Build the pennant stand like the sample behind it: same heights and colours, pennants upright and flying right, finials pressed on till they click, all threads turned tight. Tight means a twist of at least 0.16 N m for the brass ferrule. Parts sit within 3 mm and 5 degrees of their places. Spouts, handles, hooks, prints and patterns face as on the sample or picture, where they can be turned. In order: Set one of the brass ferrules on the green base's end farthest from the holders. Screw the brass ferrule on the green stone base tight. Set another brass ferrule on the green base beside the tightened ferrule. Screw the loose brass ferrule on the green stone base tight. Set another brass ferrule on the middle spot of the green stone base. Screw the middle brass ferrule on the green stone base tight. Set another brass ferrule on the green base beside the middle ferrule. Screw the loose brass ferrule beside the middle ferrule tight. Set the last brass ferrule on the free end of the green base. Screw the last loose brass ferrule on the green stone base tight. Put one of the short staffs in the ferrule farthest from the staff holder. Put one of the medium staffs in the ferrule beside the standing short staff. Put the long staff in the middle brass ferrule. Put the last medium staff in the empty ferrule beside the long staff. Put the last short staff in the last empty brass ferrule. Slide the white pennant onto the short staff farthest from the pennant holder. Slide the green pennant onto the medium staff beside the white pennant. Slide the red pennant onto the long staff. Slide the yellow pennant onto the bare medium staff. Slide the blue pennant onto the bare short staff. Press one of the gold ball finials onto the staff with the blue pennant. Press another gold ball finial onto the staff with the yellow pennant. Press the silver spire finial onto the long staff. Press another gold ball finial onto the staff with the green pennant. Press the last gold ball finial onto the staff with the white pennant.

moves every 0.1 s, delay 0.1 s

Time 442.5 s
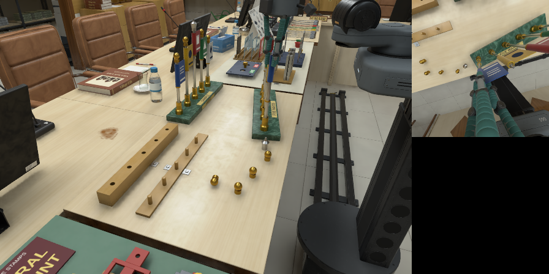C531 R555566477498600499492501600017e605459479

R500529500
R500525500
R500519500
R501513500
R501509500
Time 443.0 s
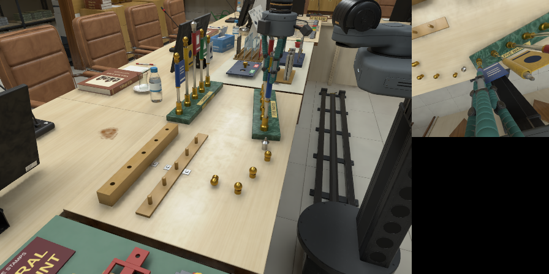C531 R555578477498600499492501600017e596461479

R500506500
R500503500
R500501500
hold
hold
R499500500499500500512
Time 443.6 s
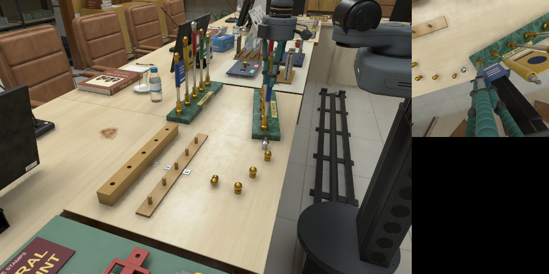C531 R555580477497600499492501600017e595461479

hold
hold
hold
hold
hold
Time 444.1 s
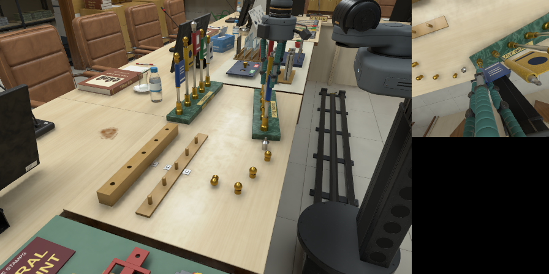C531 R555580477497600498492502600030e595461479

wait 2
R501491500
R501480500500500500510
R500468498500501500500
R498463493
R491473477501503500500
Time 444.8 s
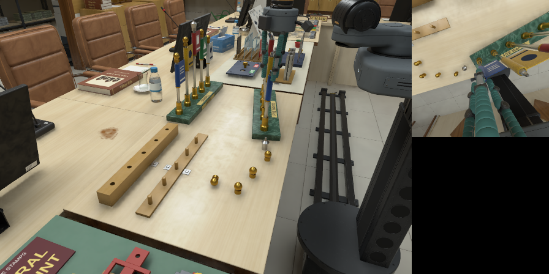C531 R555572477497600498492502600036e602460479

R484488461501506499500
R480502452500507499500
R479512451500507499500
R481521455500507500500
R483527457499507500500
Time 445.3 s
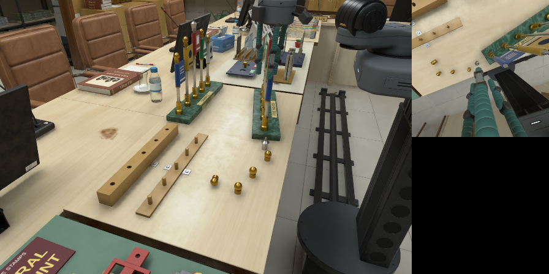C531 R547567458498600499502501600039e597461469

R483531458499507500500
R482534458499507501500
R482535458499507501500
R483534459499507501500
R483534459500507501500
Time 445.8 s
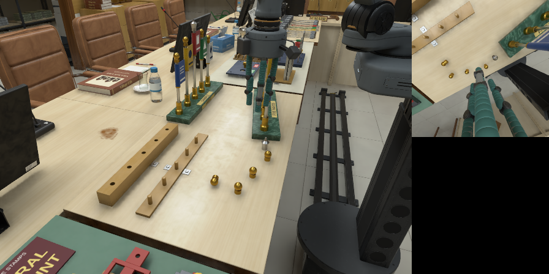C531 R537585434500600500517501599039e576473449

R483534459500507501500
R483535459499507501500
R483535459499507501500
R483533460499507501500
R484531462499506501500
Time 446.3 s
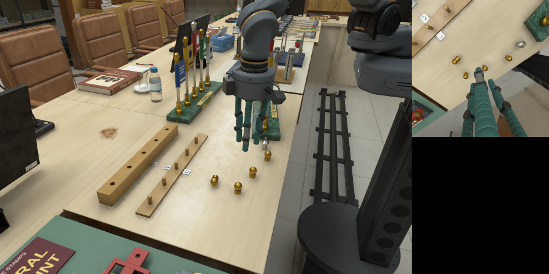C531 R528604412500600500529500596039e565492432

R487525470499505501500
R491517480499504501500
R494509490
R497503496
hold
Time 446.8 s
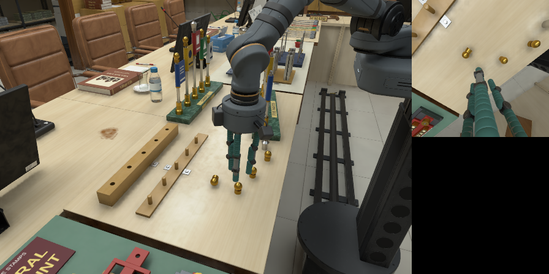C531 R523613401500600500536500593039e562503426

hold
R500501500500500500500
hold
hold
R501504500
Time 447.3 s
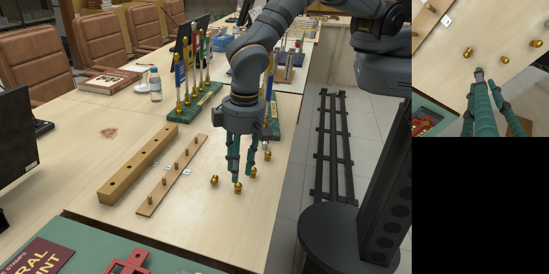C531 R523613400500600500536500593039e562503425

R502509500
R503517500
R502521500
R502521500
R500517499500500500500
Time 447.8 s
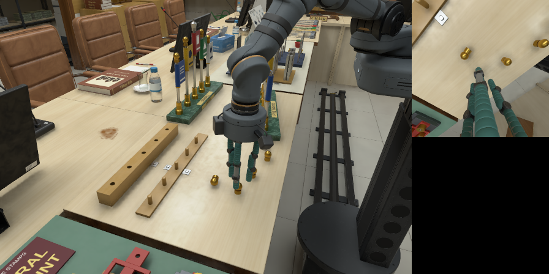C531 R524620400500600500536500593039e561507424

R500513500
R500509500
R500504500
hold
R500500500
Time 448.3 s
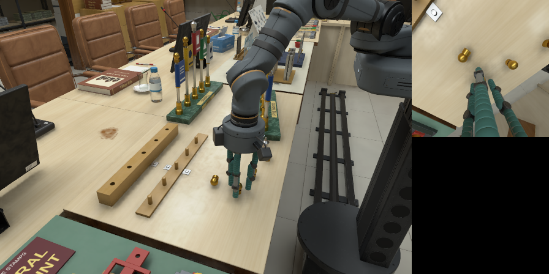C531 R524626400500600500536500593039e560512423

R500500500500500500470
hold
hold
hold
hold
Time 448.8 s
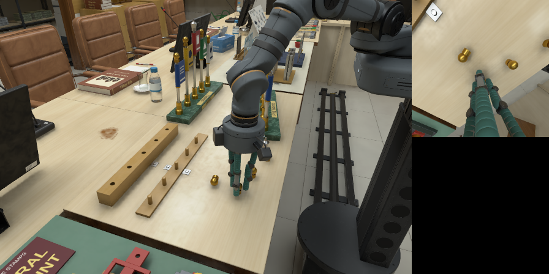C531 R524626400500600500536500593021e560512423

hold
hold
hold
hold
hold
R500491500
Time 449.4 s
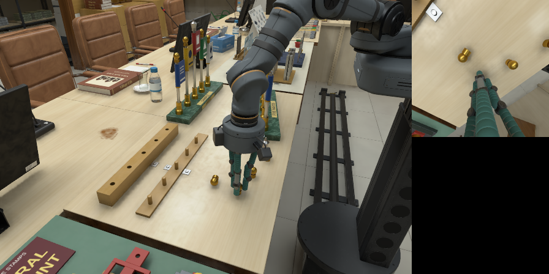C531 R524626400500600500536500593020e560512423

R500481501
R502470506500498500500
R505463512500496499500
R509462523500493499500
R514466534501490499500
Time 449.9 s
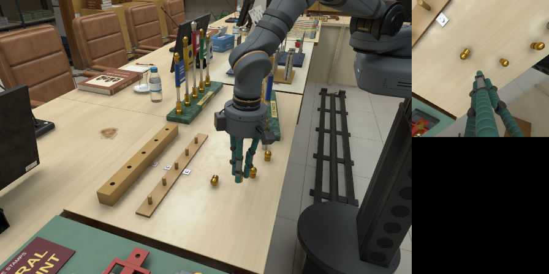C531 R525612404500600499532501595020e564497429

R516468540501489499500
R516468540501489499500
R516468540500489499500
R516469540501488499500
R516469540501488499500e521472527
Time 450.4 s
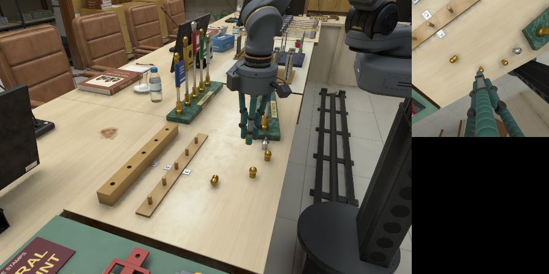C531 R533597422499600499514501599020e570481442

R516468539501488499500
R517468539501488499500
R516468540501488499500
R515468541501489499500
R516468540501489498500
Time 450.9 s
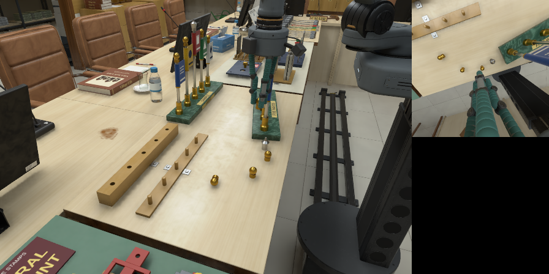C531 R542578445499600499490501600020e587465461

R516469539501488498500
R516469540501488499500
R515468540500489499500
R515469540500489499500
R514473536501489499500
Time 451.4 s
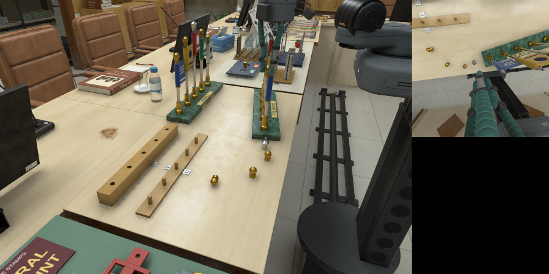C531 R550563464499600499471500596020e601460473

R512481531501489499500
R507495520501492499500
R503507509500494499500
R500509502
R500505500
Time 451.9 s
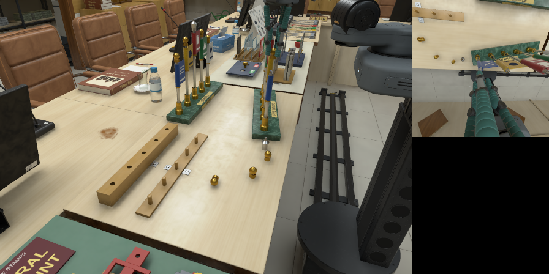C531 R555557477500600499455501589020e609459481

R500501500
hold
hold
hold
hold
R500501500
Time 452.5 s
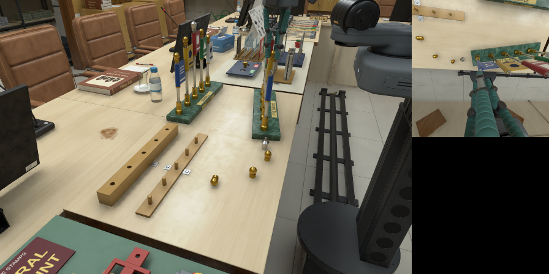C531 R555558477500600500455500589020e609459481

R500503501501499500500
R500504501
R500504501
R501504501
R501505501
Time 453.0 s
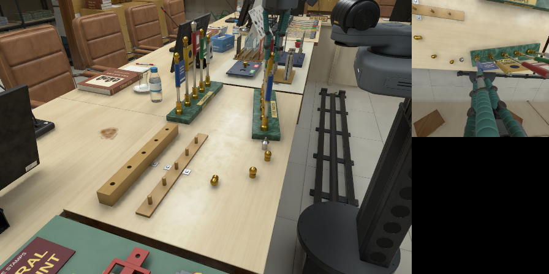C531 R555560478500600500454500589020e608459481

R500505501
R500504501501500500500
R500504501
R500504501
R500505501
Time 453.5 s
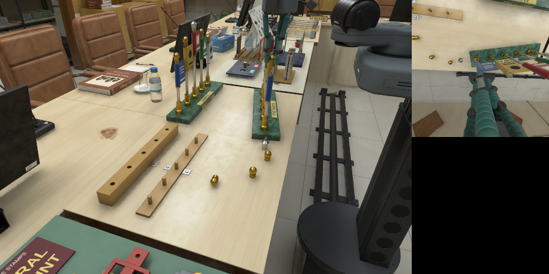C531 R555562478500600501454499589020e606459480

R500505501
R500505500
R500505500
R500506500
R500506500
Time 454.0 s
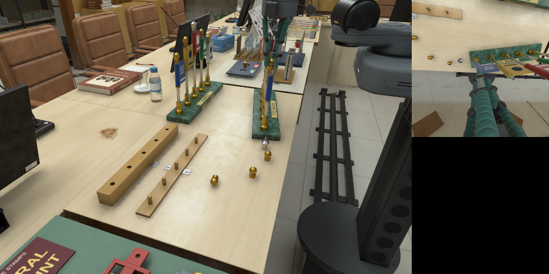C531 R555565478500600501454499589020e605459480

R500505500
R500505500
R501506500
R500506500
R500504500
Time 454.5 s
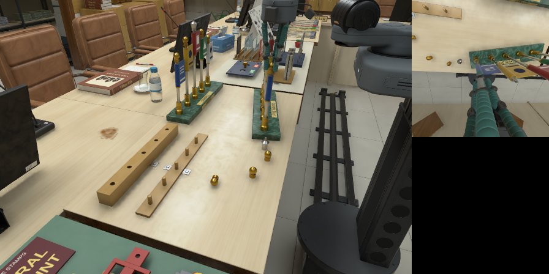C531 R556568478500600501454499589020e603459480

R500500500
hold
hold
hold
hold
hold
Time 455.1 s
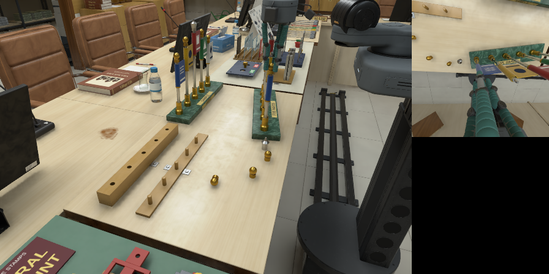C531 R555568478500600501454499589020e603459480

hold
R499501499
R499501498
R499502497501500501500
R499502498
R499504499
R499506500
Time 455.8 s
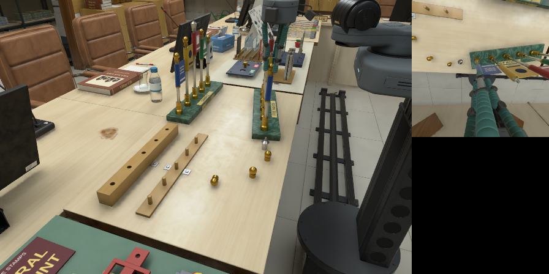C531 R555568477499600502454498589020e603459479

R500507500
R500508500
R500510500
R500512500
R500513501
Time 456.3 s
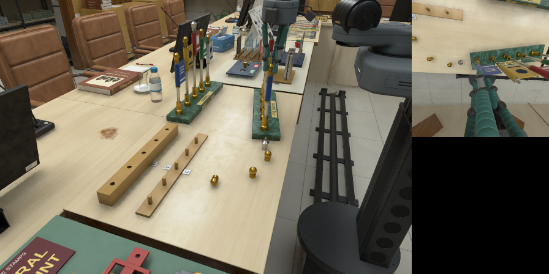C531 R555569477498600502454497589021e602459479

R500512501
R500509500
R501505500499500499510
R500502500
R500500500
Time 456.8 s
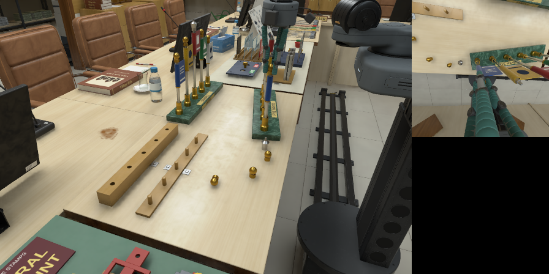C531 R555570477499600502454498589020e602460479

R500496500
R501496500
R500498500500501500490
hold
hold
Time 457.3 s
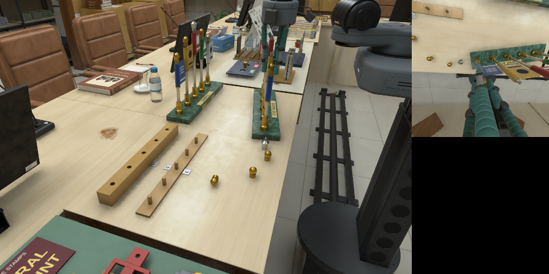C531 R555569477499600501455498589030e602459480

hold
hold
hold
R500500498
R500500497
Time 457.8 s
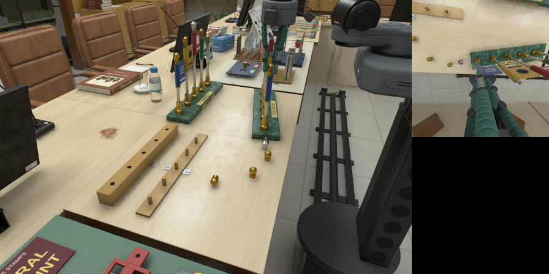C531 R555569477499600501455499589022e602459480

R499500496
R499500496
R499500496
R500500500
hold
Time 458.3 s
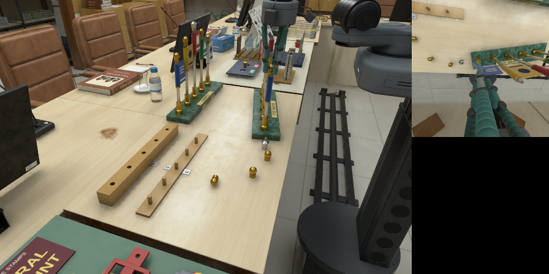C531 R555569476500600502455498589022e602460479

hold
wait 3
R500500502
R500500503
R501500504
R501500503500500500510
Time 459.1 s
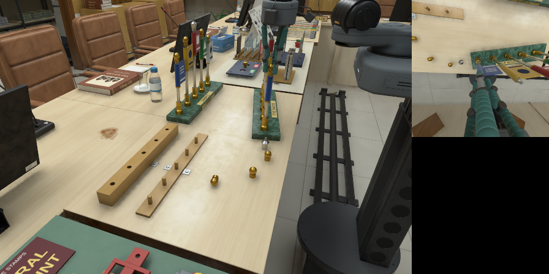C531 R555569477499600501455498589021e602459479

hold
hold
hold
hold
hold
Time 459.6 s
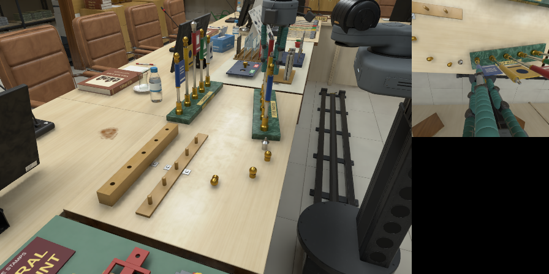C531 R555569478499600501455499589032e602459480

hold
R500491500
R499481499500500500506
R495473493501501500500
R489470483501504500500
R481474471500506500500
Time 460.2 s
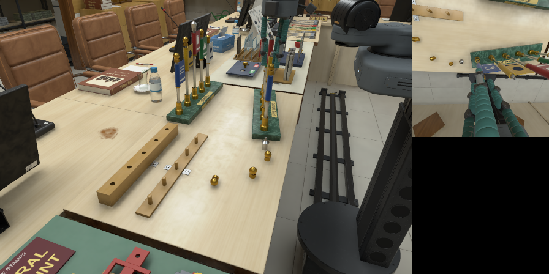C531 R554560476499600502456498590038e606459479

R475482463500508499500
R473494461500509499500
R474506462500509500500
R476520464500509501500
R477530466500510501500
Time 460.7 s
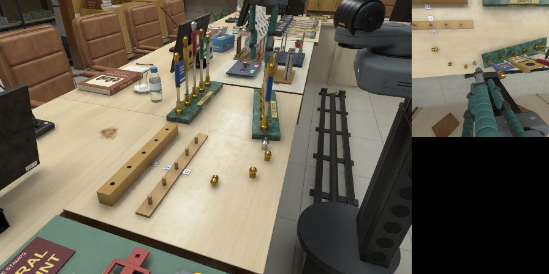C531 R541556457500600502470498595038e592462468

R478536467500510501500
R478539468500509501500
R478539468500509501500
R479539468499509501500
R479540468499509501500
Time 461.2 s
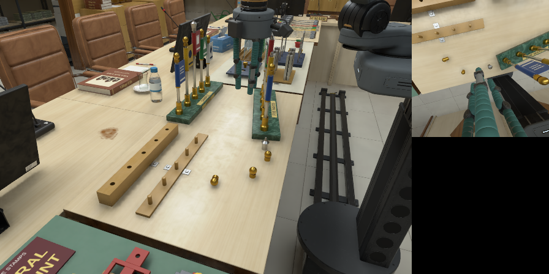C531 R530573442501600504485497599038e578470457

R478540468500509502500
R478540468500509502500
R478539468499509501500
R478539468499510501500
R478540469500510501500
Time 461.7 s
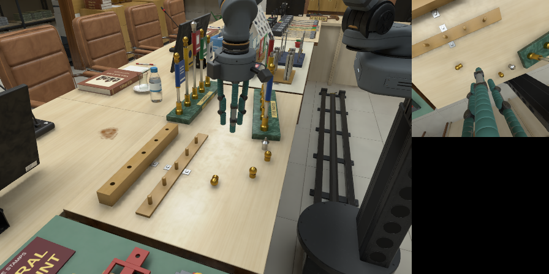C531 R518595423502600504504496600038e561493440

R479539469500509502500
R480536471500508502500
R484528477499506502500
R489520485499504501500
R494511492499503501500
